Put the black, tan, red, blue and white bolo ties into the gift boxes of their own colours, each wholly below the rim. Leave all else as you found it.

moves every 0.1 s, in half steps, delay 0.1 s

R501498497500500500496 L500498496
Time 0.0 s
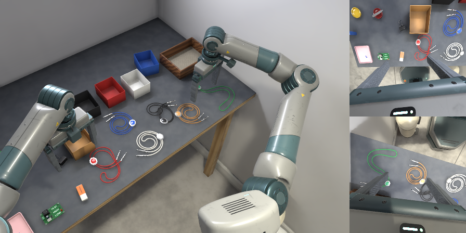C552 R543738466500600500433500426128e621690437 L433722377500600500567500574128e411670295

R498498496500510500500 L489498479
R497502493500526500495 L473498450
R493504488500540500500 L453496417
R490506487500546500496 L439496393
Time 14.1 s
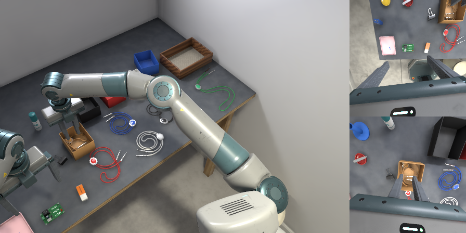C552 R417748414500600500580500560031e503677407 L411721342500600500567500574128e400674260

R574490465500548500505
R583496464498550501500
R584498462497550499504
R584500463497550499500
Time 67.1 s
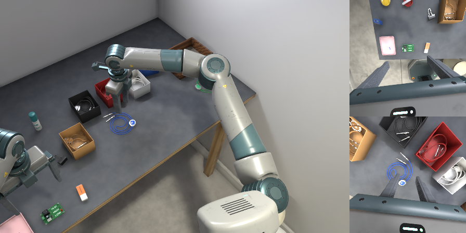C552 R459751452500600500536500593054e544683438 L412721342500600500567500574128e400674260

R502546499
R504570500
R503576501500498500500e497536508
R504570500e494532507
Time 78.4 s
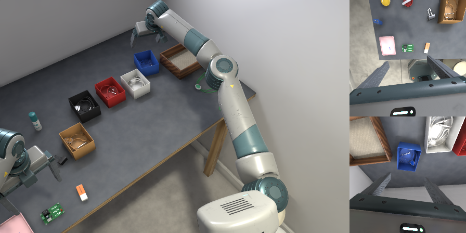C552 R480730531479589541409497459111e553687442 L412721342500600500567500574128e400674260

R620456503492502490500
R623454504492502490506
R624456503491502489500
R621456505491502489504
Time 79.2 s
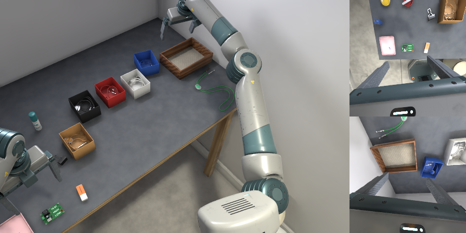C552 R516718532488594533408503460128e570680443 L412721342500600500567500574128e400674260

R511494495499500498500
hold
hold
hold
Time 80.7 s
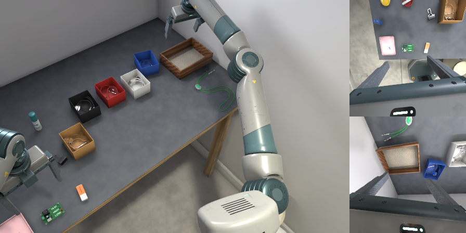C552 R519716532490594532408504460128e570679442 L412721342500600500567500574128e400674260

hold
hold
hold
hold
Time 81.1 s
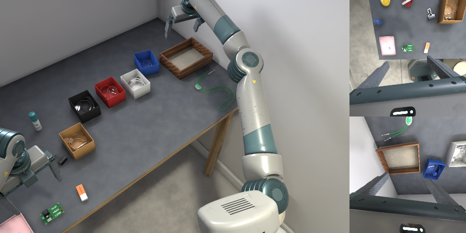C552 R519716532490594532408504460128e570679442 L412721342500600500567500574128e400674260

done
